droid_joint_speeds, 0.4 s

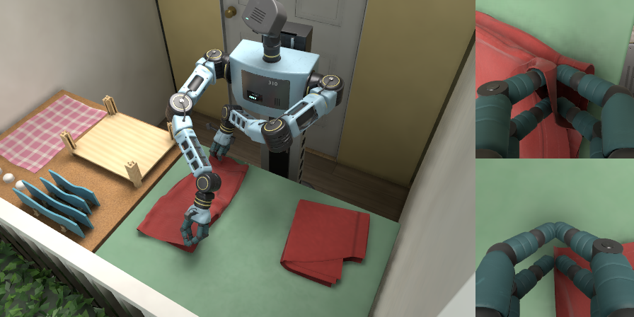R joints 89 7 -115 63 -125 53 -7, 683 -45 82, 66 -6 -75, -9 -100 0, 0, tips 19 -4 131, 19 5 132, -19 8 130, -19 -8 130. L joints 85 -17 -112 106 -126 75 -50, 257 -168 44, 34 -22 -91, -94 1 -35, 0, tips 19 7 128, 19 -7 129, -19 -6 129, -19 7 129. Torso joints 670. Base. Camera 1221 473 1282, -59 -33 -74, -43 90 -6

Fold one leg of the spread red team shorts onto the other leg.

[-0.01, -0.02, -0.01, -0.01, -0.01, 0.01, 0.01, 1.00, 0.000, 0.000, 0.000, 0.000, 0.000, 0.000, 0.000, 0.000, 0.000, 0.000, 0.000, 0.000, 0.00, 0.00, 0.00, 0.00, 0.00, 0.00, 0.00, 1.00, 0.000, 0.000, 0.000, 0.000, 0.000, 0.000, 0.000, 0.000, 0.000, 0.000, 0.000, 0.000, 0.000, 0.000, 0.000, 0.000]
